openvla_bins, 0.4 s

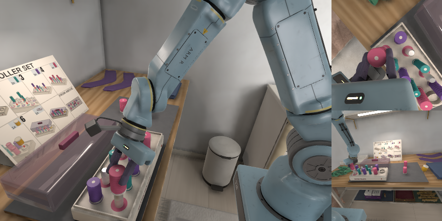R -124 138 450, -44 90 2, -75 -37 54, 36. Base. Camera 523, 7 -87 -50

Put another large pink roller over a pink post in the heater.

125 146 138 128 129 127 0 128 128 128
